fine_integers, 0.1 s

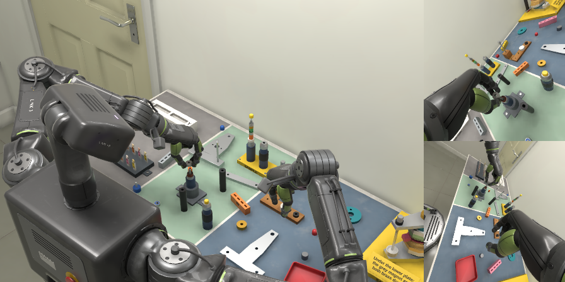R 374 -230 1006, 0 0 -100, 46 89 0, 15, tips 15 25 125, 15 68 126, 6 43 74, -10 40 66, -21 39 60. L 427 99 927, 6 -3 -100, -88 46 -7, 10, tips 15 -34 124, 24 -58 125, 6 -60 125, -10 -43 56, -22 -42 51. Base. Camera -405 -712 1926, 59 51 -62, 63 -77 -3
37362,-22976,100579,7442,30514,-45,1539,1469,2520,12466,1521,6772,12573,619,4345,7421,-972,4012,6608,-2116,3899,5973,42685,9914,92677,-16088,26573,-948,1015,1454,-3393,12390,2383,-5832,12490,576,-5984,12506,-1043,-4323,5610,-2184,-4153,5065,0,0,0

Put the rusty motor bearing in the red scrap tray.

37373,-22855,100559,7442,30513,-45,1575,1471,2579,12495,1503,6816,12577,605,4331,7344,-974,4012,6613,-2074,3856,5925,42658,10178,93773,-16086,26564,-947,0,1562,-4562,12055,2268,-5242,12281,569,-5486,12301,-1065,-4348,5601,-2145,-4154,5057,-2,0,-1
